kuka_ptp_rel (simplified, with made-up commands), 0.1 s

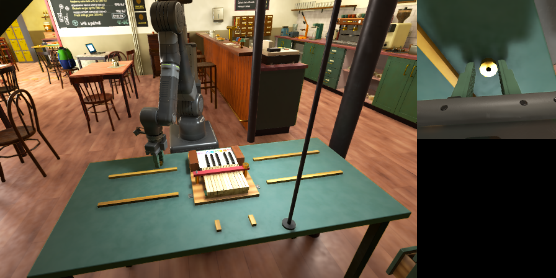R joints 23 31 122 0 27 -89, 307 -174 763, 0 0 -100, -91 41 0, 33. Torso joints 355. Base. Camera 1131 -67 1323, -86 13 -49, 16 99 -3

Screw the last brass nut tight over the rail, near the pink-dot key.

GRIP(0.3)
